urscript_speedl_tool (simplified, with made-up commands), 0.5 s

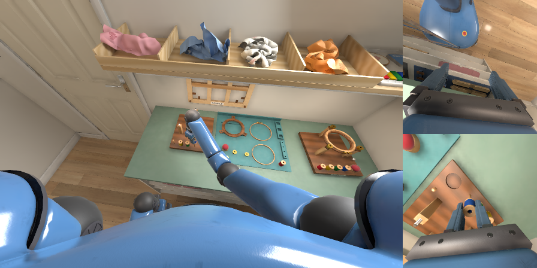R -44 733 433, 0 100 0, -63 0 -78, 27. L -212 788 60, 0 100 0, -100 0 0, 94. Base. Camera 1665, 0 84 55, 100 0 0

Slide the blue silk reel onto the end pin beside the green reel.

right: speedl(in_tool([-0.002, 0.000, 0.016, 0.00, 0.00, -0.02]), a=5)
right: rq_move(208)
left: speedl(in_tool([0.000, 0.000, 0.000, 0.00, 0.00, 0.00]), a=5)
left: rq_move(0)
set_base([0.000, 0.000, 0.000])
